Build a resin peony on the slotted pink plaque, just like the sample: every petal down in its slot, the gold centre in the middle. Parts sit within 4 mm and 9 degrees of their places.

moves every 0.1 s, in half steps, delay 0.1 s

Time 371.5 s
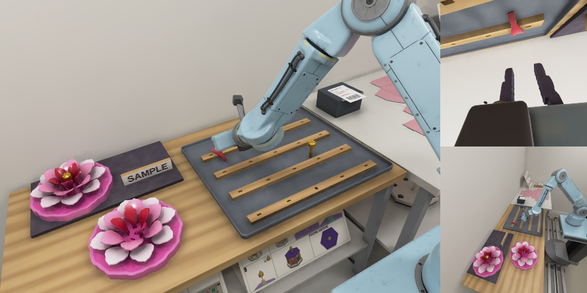C537 R496631435460558571413500451032e563536387

R503480494488512511500
R499486499482516513500
R496492501479520516500
R496496501478522517500
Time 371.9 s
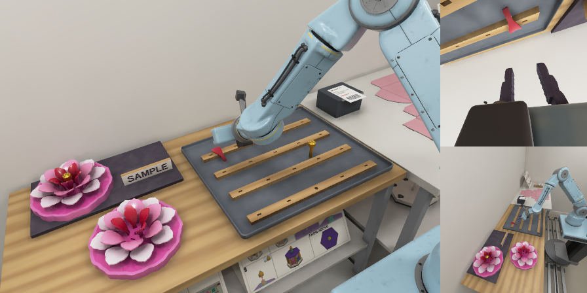C537 R496627434462561569409489459036e565533386

R496498501478522517500
R494498503478522517500
R494500503477524516500
R494502503477526516500
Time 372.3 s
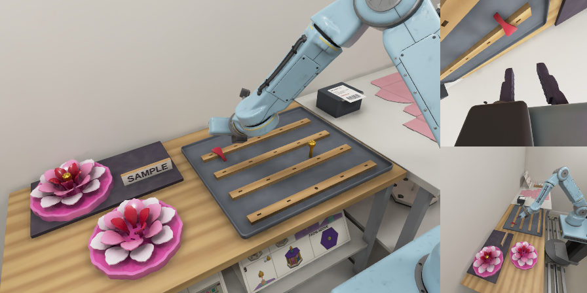C537 R495626434464567565407472478036e567533387

R496502504478526517500e511510515
R496502504478526517500
R496502504478526515500
R493500504478526515500
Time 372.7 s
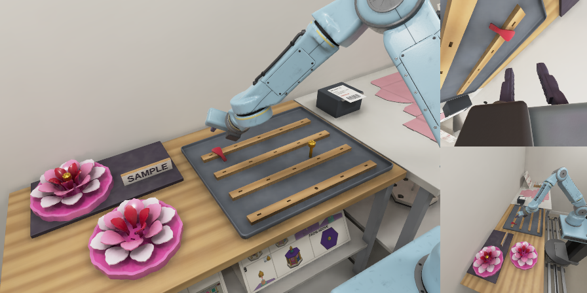C537 R494627435468573560409458503036e569535390

R494502505479528516500
R494504505480528513500
R493504504481528512500
R491502505481528512500
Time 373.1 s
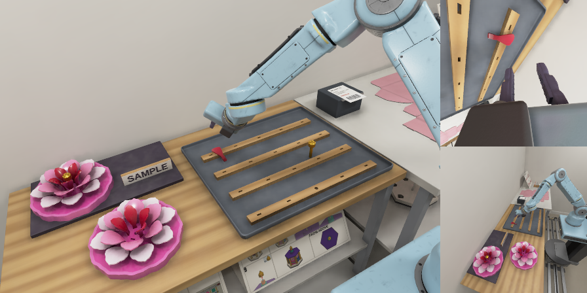C537 R492627436471579554418451528036e569537392

R493504507480528513500
R493504507481530512500
R493504507483530511500e501518518
R491504505483530511500
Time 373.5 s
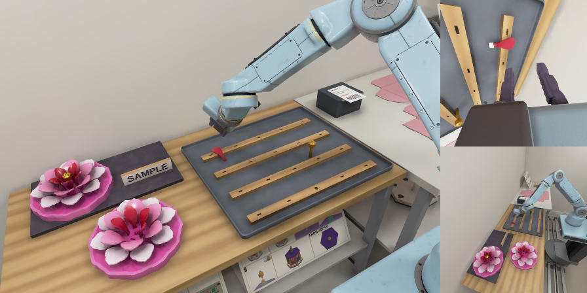C537 R491628438475584548431450552036e569540395

R493506507481530509500
R491504505481530509500
R491504505483532511500
R493504507484532509500
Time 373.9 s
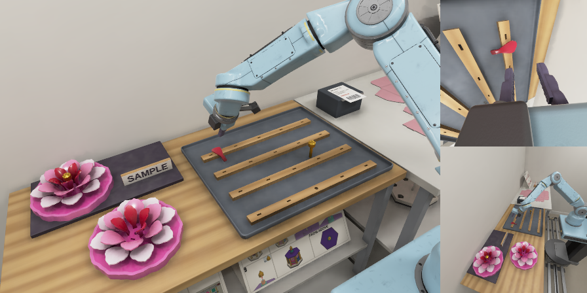C537 R489629439479589541450454573036e568544399

R491506505483532508500
R491506505484532506500
R493506507484534506500
R493506507484534506500
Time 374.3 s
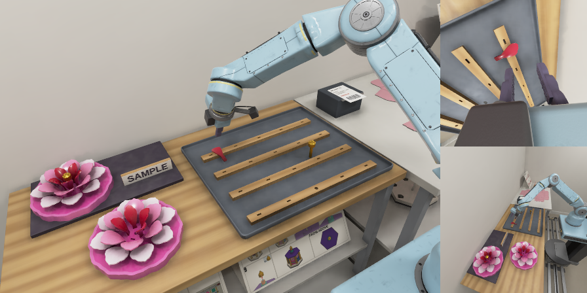C537 R487630440482592535473462588036e566548400

R493506507484532504500
R493506504484532504500
R491506505486534505500e488522508
R493506507487534504500e488522508
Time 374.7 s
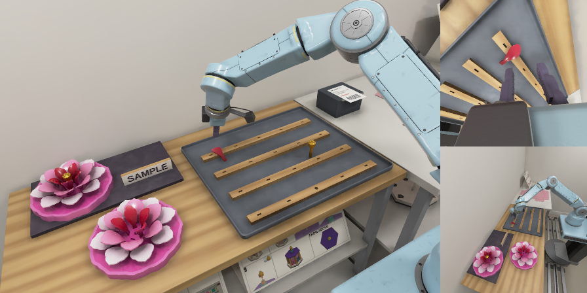C537 R485632441487596526501474596036e562553402

R494508505486534502500
R494506505487534501500
R496506504487534501500
R494506503487534501500
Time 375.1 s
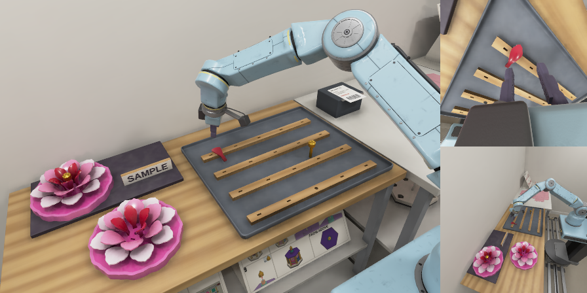C537 R484633443491597520524482595036e560556403

R496506504489536499500
R494508503489536499500
R494508503487534498500
R496508504487534498500
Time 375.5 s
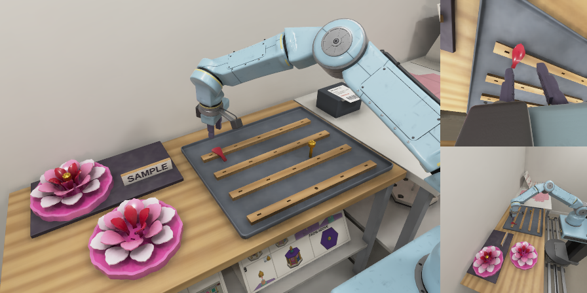C537 R483634443495599513549491587036e555560403

R496508504489536497500
R497508503490536495500
R497510503492530497500
R497514503493526498500
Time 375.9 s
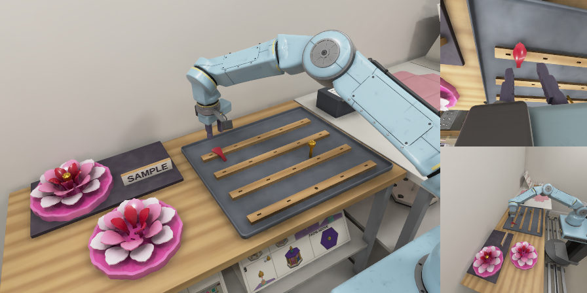C537 R482636444500600505570496571036e551565402

R497516506494520497500
R496520501497514497500
R497518500499508499500e497520508
R500512503e502514509
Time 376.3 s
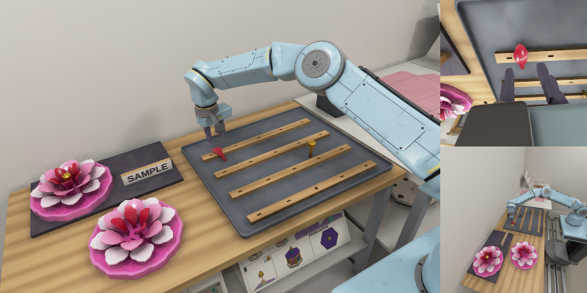C537 R481640444502600501581498559036e547569403

Re500506503
R499502499
hold
hold
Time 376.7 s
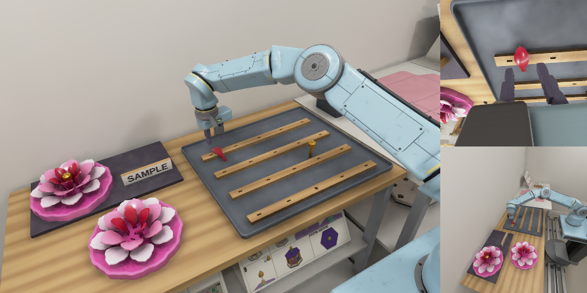C537 R481641445502600501581498558036e548571403

hold
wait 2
R500516500497500503500
R500532500497498506500
R500536500
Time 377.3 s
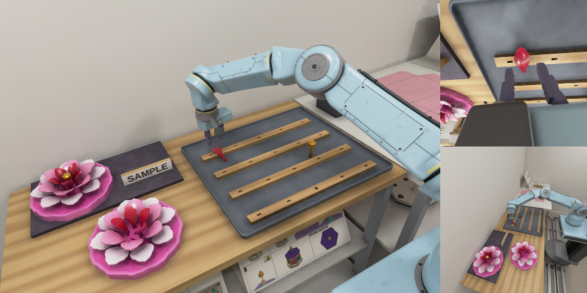C537 R481644445501600500581499558036e548572404

R499530499
R500526500
R501520501
R503508500
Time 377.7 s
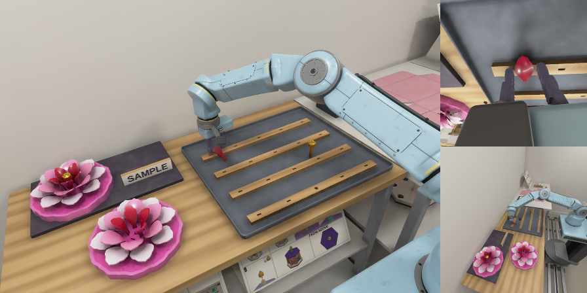C537 R481650445500600500581500559036e548576406

R501504501
hold
R500500500
R500500500500500500485
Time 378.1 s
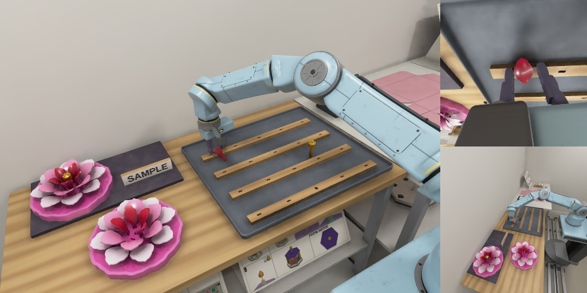C537 R481651445500600500581500559036e548576406

R500500500
hold
hold
R500498500
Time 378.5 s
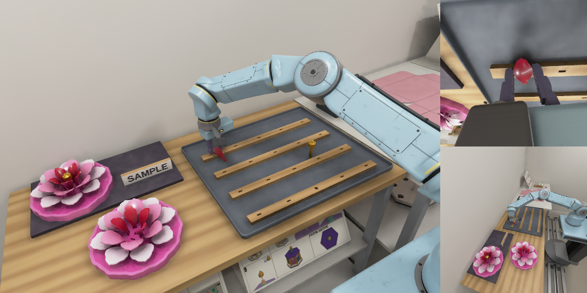C537 R481651445500600500581500559029e548576406

R500488500
R500472500
R500454500
R500444500
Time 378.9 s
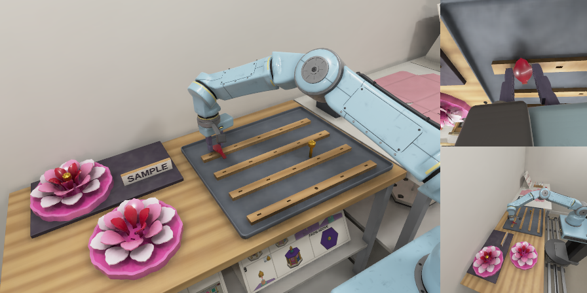C537 R481647445500600500581500559029e549574405

R500462500
hold
R500502500
hold
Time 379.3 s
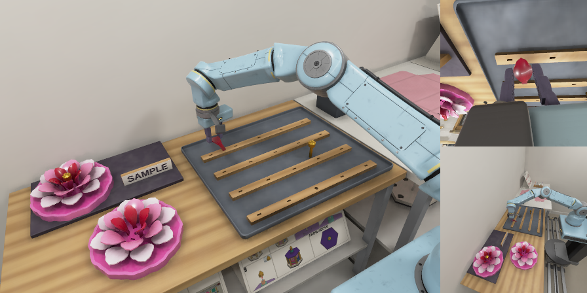C537 R481640445500600500581500559029e549570404

R501498499
R500484497
R503470492500502500500
R510466469503506503500
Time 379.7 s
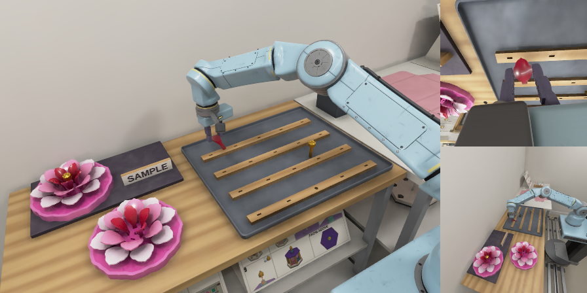C537 R481638444500600500581500559029e549569404

R517472444504508504500e543434493
R522490423504508504500
R525512415504508504500
R527528413503508506500
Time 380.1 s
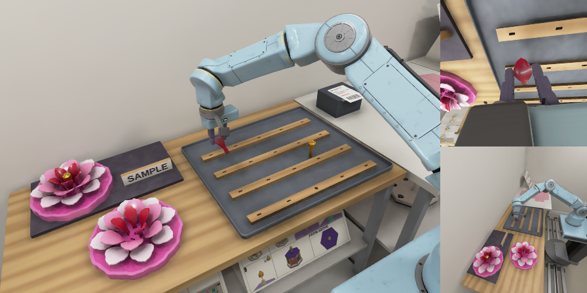C537 R485634431497600503584501554029e556557402

R525534423503508506500
R518544440501508504500e507486493
R510546458503506503500e500502500
R505540479e494508503
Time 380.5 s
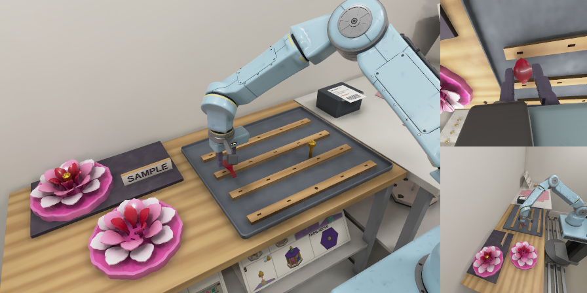C537 R490643416493600506587503549029e561549399

R503532492
R501522499
R500514500
R500506500
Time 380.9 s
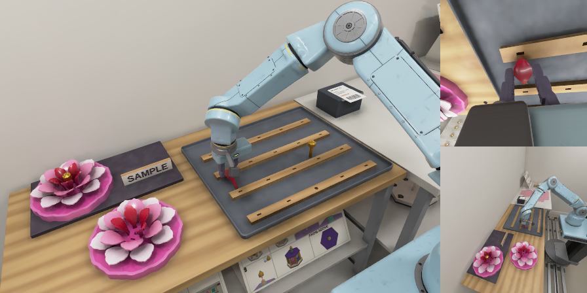C537 R490649414493600506587503548029e559551399

R500504500
hold
hold
hold
R500500500500500500515
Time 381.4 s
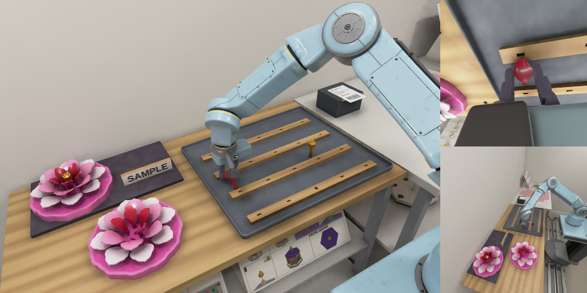C537 R490650414493600506587503548029e559552400

R500500500500500500509
hold
hold
R499498499
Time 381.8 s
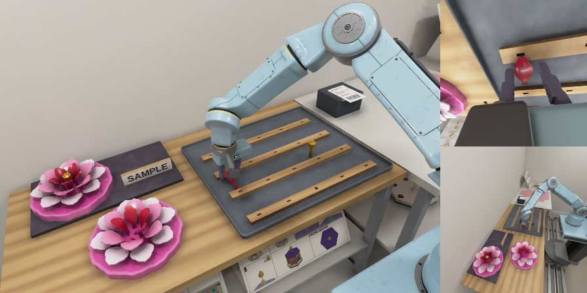C537 R490650414493600506587503548038e559552400

R496494498
R496486498
R499476499
R499470501496500498500
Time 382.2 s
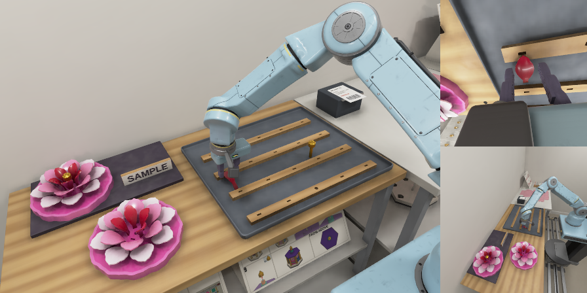C537 R490648414493600506587503548038e559551399

R498470507488502492500
R497476511481502488500
R495486510477500486500
R495494507472500485500
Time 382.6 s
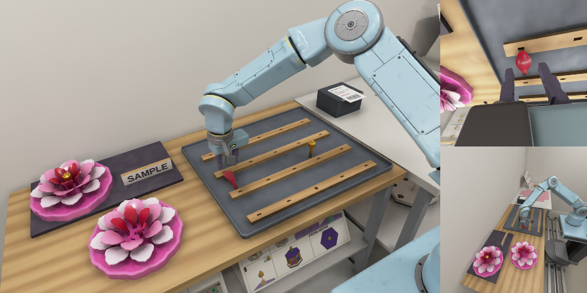C537 R489642415498600498588503547038e560551400

R497498506471500483500
R497498506471500483500
R497498506471502483500
R495500507473502482500
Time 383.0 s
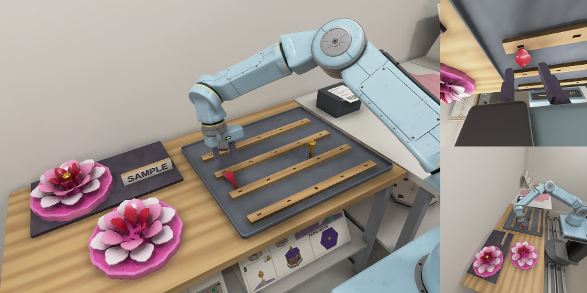C537 R488641417511596475589502546038e552563403

R497500508473500482500
R497500508475500485503
R495500510478500488500
R497504508482500489500
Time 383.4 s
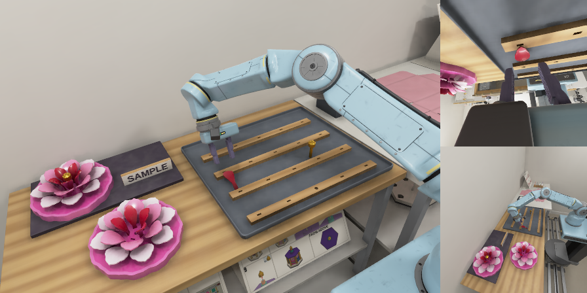C537 R488640418521588458589501546039e546572402

R497512506486500491495
R499514501492500494500
R500512497
R503506497
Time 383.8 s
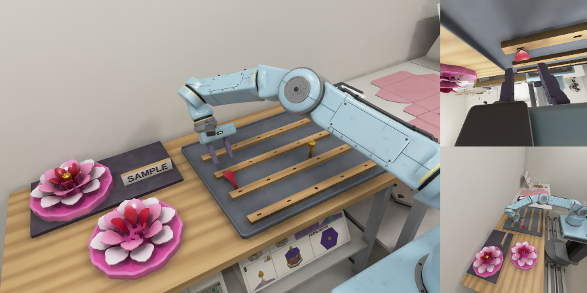C537 R487642420526582449589500545036e539582401

hold
hold
R499500499
hold
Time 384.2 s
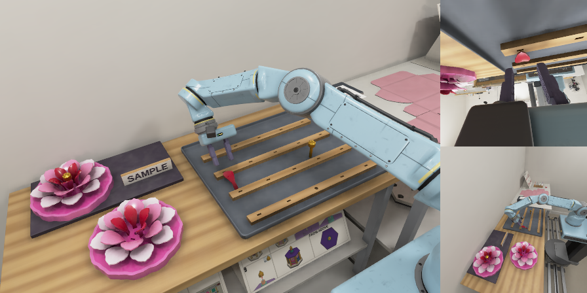C537 R487643419526582449589500545036e540582401

hold
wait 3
R505514493
R508526485
R509528483
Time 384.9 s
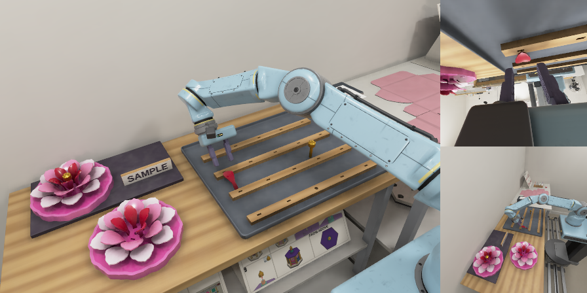C537 R488645418527582449589500546036e541582402

R508524485e516500512
R508520488
R506516492
R504508496
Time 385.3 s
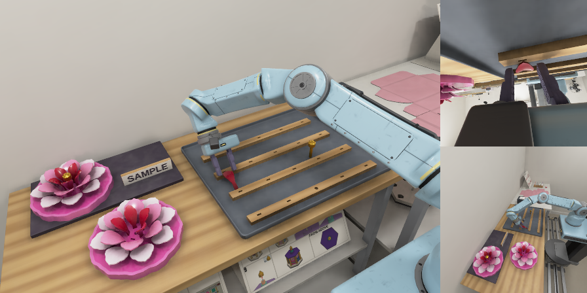C537 R489650415527582449589500545036e543582404

hold
R501500499
R500500500500500500485
R500500500
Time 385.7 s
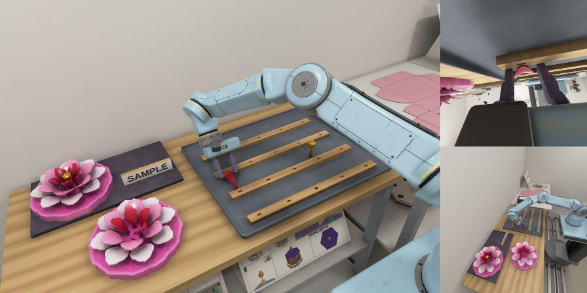C537 R490651414526582449589500545036e544581404

hold
hold
R500498500
R500488500
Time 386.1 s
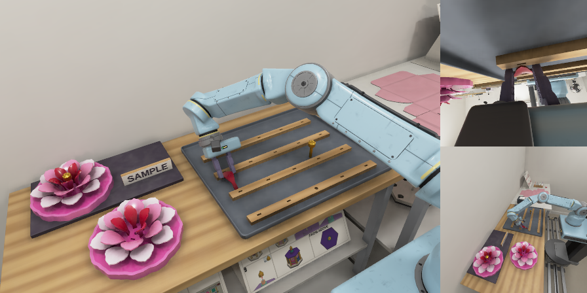C537 R490651414526582449589500545029e544581404

R500474500500500500490
R500454500
R500444500
R500462500
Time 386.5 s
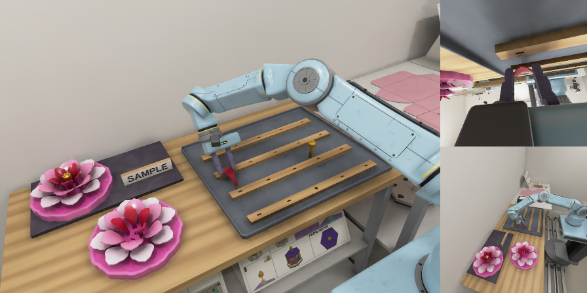C537 R490643415526582449589500545029e544576403

hold
R500500500
hold
hold
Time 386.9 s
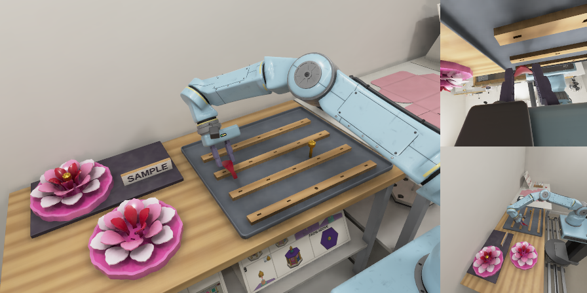C537 R490640414526582449589500545029e545575403

hold
R497488497498496504500
R496476496498492507500
R493474493497486511500
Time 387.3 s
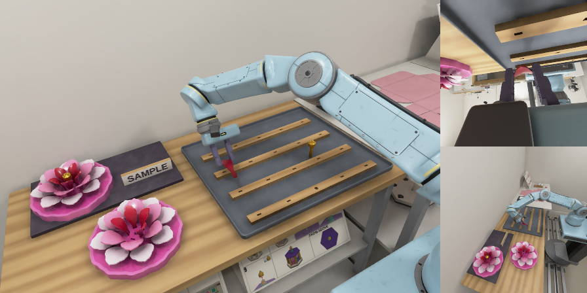C537 R490639414526582449588502547029e545575403

R491480490495480515500
R488484490493476520500
R486486488493474522500
R485486484495472524500
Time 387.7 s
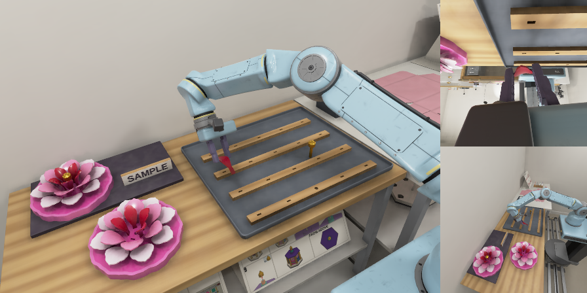C537 R487634412523583450577516562029e546571402

R482486481495472524500
R480486478493472522500
R477488478493472522500e503500500
R477486475496472522500
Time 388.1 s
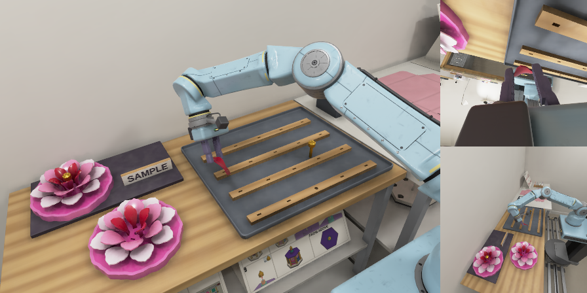C537 R483631408520585450560530574029e546570401

R476486473496472522500
R473486470496472522500
R472486469496472522500
R470486467496470522500
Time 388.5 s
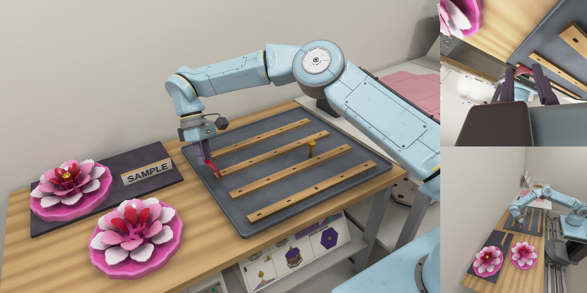C537 R478628402516586452537540584029e545569401

R468486465496470522500
R466486463496472522500
R468486465499472523500
R466488463499470523500
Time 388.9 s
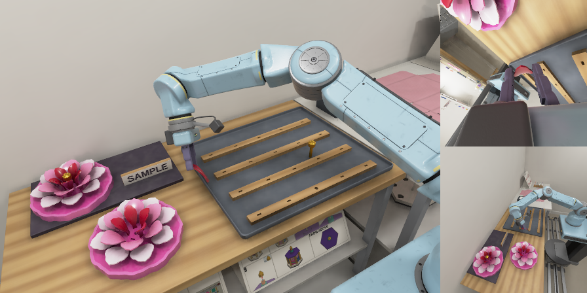C537 R471625394512587452510547588029e543568398

R465488462498470521500
R465488462498472521500
R466488460499472523500e483506491
R466490463499470523500
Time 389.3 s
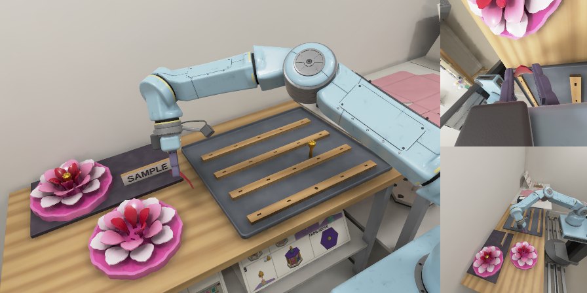C537 R463622385508588454482547586029e539568395

R466490463500470521500
R465490462500470521500
R468492465500470521500
R469494466500470521500
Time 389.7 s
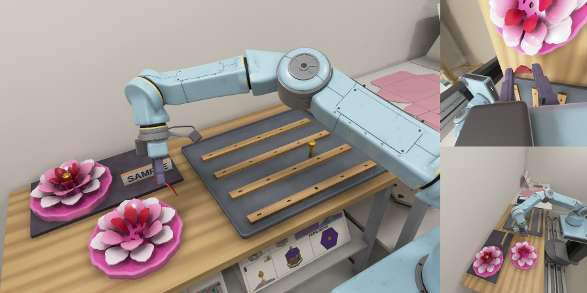C537 R456620377504589455455542579029e535569391

R469494466500472521500
R470494467500470521500
R473496470502470523500
R474498472503470521500
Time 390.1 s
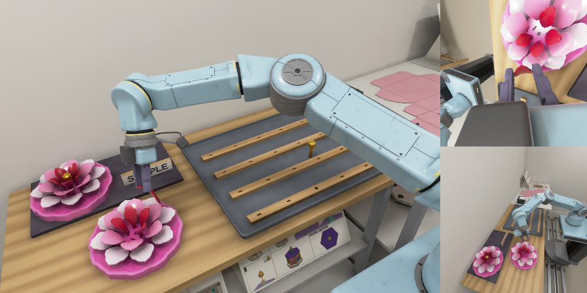C537 R449619370500590456432532566029e530570387

R476500473502470520500
R477502475502470520500
R480502478503470521500
R484502482503472521500e492510500
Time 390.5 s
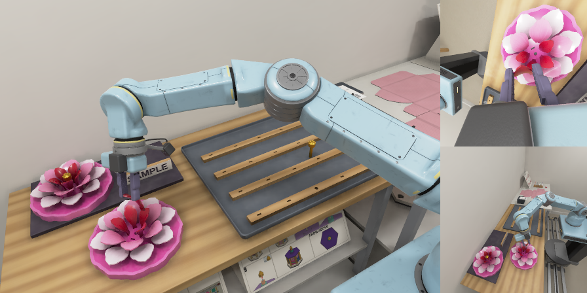C537 R444619364495590457414519548029e527571384

R485506484503472519500e494512500
R485508487504474516500e490512495
R487510485504478516500
R489518488502484511500
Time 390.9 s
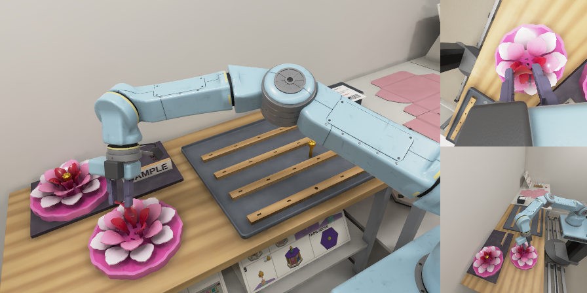C537 R440620361492591458405505530029e526573384

R492520491501488507500
R495518494
R497514497
hold
